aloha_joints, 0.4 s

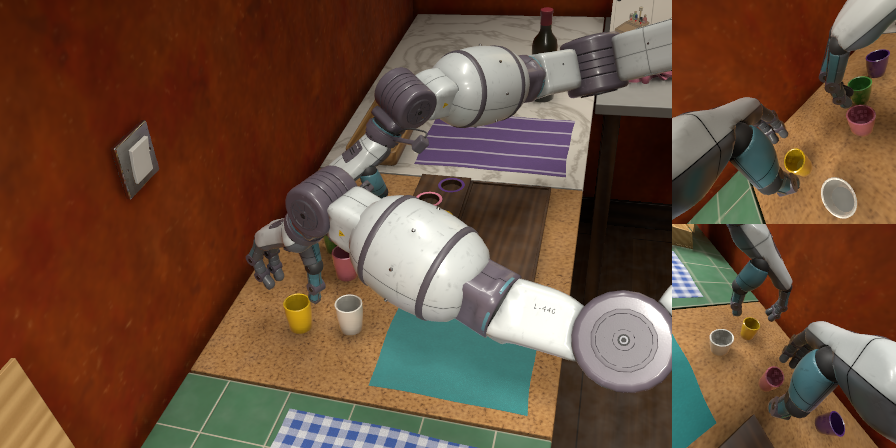R joints 82 30 -57 84 -133 68 -155, 878 -83 116, -1 1 -100, 94 34 -1, 67, tips 22 13 154, 34 101 155, 9 101 155. L joints 83 18 -46 64 47 -65 2, 959 77 103, 0 0 -100, -89 46 0, 69, tips 22 -13 153, 33 -103 155, 9 -103 154. Torso joints 472. Camera 625 1017 916, 21 -79 -58, -98 -18 -10
[1.440, 0.320, -0.802, 1.112, 0.823, -1.135, 0.032, 0.58, 0.022, -0.013, 0.153, 0.033, -0.103, 0.155, 0.009, -0.103, 0.154, 1.439, 0.516, -0.994, 1.467, -2.329, 1.184, -2.706, 0.57, 0.022, 0.013, 0.154, 0.034, 0.101, 0.155, 0.009, 0.101, 0.155, 0.472]

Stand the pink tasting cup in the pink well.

[1.443, 0.307, -0.805, 1.085, 0.822, -1.114, 0.010, 0.59, 0.022, -0.013, 0.153, 0.033, -0.103, 0.155, 0.009, -0.104, 0.154, 1.449, 0.460, -1.012, 1.363, -2.323, 1.118, -2.767, 0.59, 0.022, 0.012, 0.153, 0.034, 0.103, 0.154, 0.009, 0.103, 0.155, 0.472]
